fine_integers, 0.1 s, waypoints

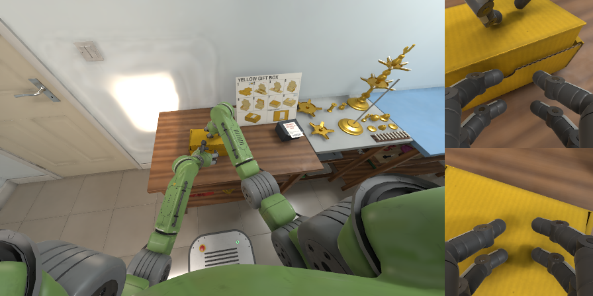R 644 -44 900, 43 11 -90, 26 -97 0, 26, tips 18 -20 147, 18 21 147, -18 21 147, -18 -21 146. L 530 -7 868, 64 -38 -67, -51 -86 0, 30, tips 18 21 147, 18 -24 147, -18 -21 147, -18 21 147. Base. Head -8 55. Camera 105 -10 1521, 57 -8 -82, -14 -99 0
64426,-4404,90026,-29809,-3915,-6929,2555,1798,-2046,14660,1842,2110,14673,-1842,2121,14684,-1842,-2059,14610,52988,-678,86773,25948,-7042,11558,2950,1833,2127,14676,1842,-2423,14734,-1842,-2090,14692,-1842,2099,14658,0,0,0,-1408,9588

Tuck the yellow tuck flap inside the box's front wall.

63954,-4351,88251,-29839,-3954,-6889,2649,1833,-2061,14627,1842,2178,14606,-1842,2094,14696,-1842,-2193,14614,51905,-1360,85286,24152,-7925,12530,2721,1833,2129,14673,1842,-2163,14682,-1842,-2239,14675,-1842,2046,14674,-49,44,1,-1445,9601
